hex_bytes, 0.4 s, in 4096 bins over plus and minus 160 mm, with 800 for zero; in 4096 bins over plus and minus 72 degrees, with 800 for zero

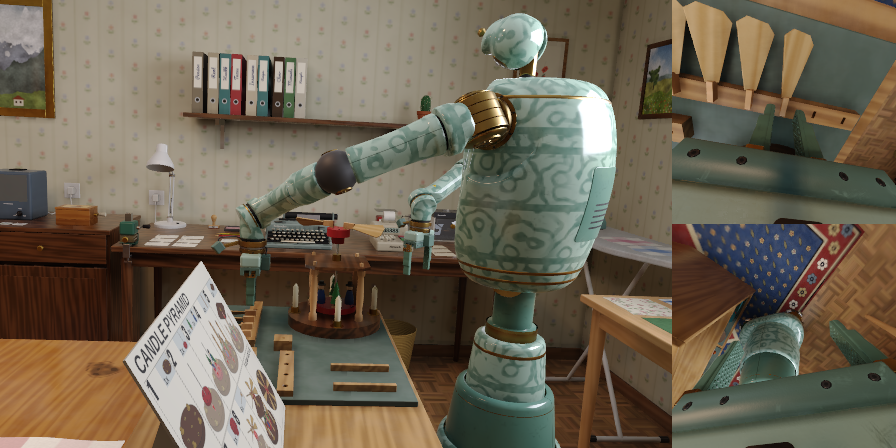R 277 397 1726, -1 100 0, 62 1 78, 110. L -193 409 1347, 0 100 0, -6 0 100, 24. Base. Camera 483, 1 15 99, 100 -5 0

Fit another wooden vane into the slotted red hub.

80080080080080080000080B80694C80C7FE7FFE07800800800
